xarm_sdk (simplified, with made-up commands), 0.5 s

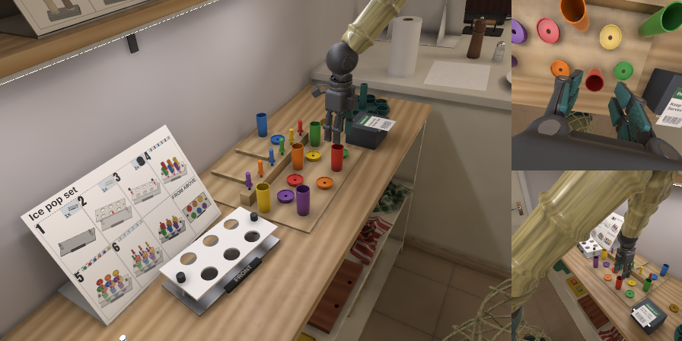R 613 -346 1001, 1 0 -100, -40 -92 0, 56. Base. Camera 492 711 1616, 29 -76 -58, -95 -30 -8
arm.set_servo_cartesian([613.2, -345.6, 1001.2, -179.8, -0.3, -23.4])
arm.set_gripper_position(425)
base.move(0.0, 0.0, 0.0)

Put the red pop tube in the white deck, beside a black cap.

arm.set_servo_cartesian([614.0, -342.5, 950.7, -179.8, -0.3, -23.4])
base.move(0.1, 0.0, 0.0)
